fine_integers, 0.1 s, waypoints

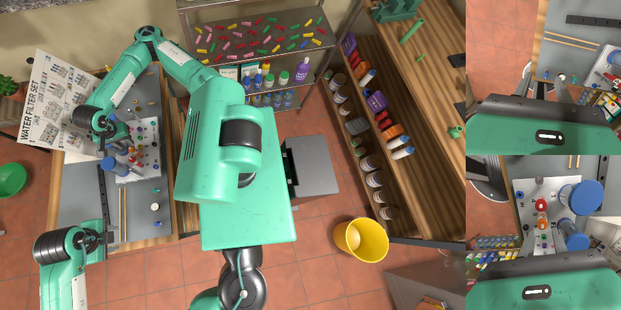R 475 -229 1077, 0 0 -100, 98 20 0, 36. L 465 119 1130, 0 0 -100, 11 -99 0, 50. Base. Camera 73 113 1836, -2 -31 -95, -99 10 -1
47512,-22880,107704,19856,24331,40,3563,46510,11885,112973,-31369,-1684,50,4977,0,0,0

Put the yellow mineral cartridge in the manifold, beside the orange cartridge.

51380,-34328,110704,19881,24357,-104,4163,46514,11815,112985,-31374,-1683,52,4977,18,17,13
